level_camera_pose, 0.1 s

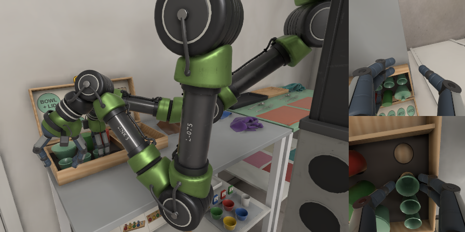R -287 391 747, 0 100 0, 59 0 -81, 49, tips 0 -34 145, 12 32 147, -12 32 146. L -313 308 532, -24 96 11, -90 -18 -39, 50, tips 0 34 145, 12 -32 147, -12 -33 147. Base. Camera 1290, 0 32 95, 100 1 0
R428598437500600500559500419049t500500500i500500500m500500500 L422577383476596511410482461050t500500500i500500500m500500500 B500500500

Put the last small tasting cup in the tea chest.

R428596437500600500559500419050i500501500
